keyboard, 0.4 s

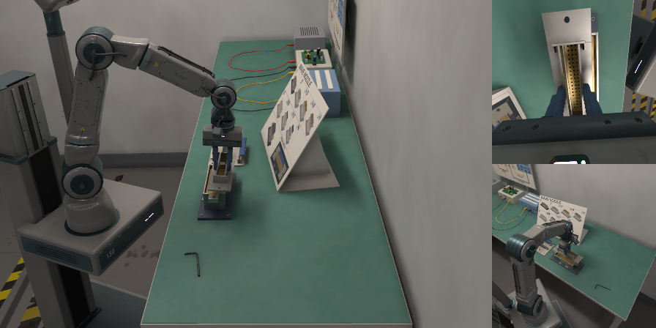R -107 803 1419, -8 100 -3, -100 -8 5, 28. Base. Camera 909, -2 49 87, 100 5 0

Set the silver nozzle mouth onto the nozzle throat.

> a14 f12 s1 j1 x28
